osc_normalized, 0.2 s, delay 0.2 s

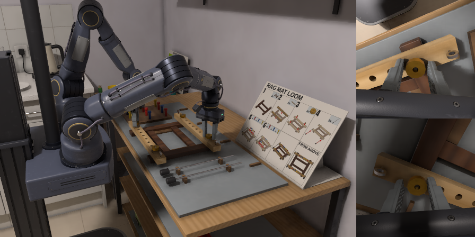R 576 -135 76, 0 0 -100, -47 88 0, 36. L 335 138 75, 0 0 -100, 45 89 0, 36. Base. Camera -19 -1185 645, 37 85 -38, 92 -40 -1

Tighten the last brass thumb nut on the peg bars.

[0.000, 0.000, 0.000, 0.000, 0.000, 0.000, 0.67, 0.003, -0.003, 0.003, 0.000, 0.000, 0.064, 0.67, 0.000, 0.000, 0.000]
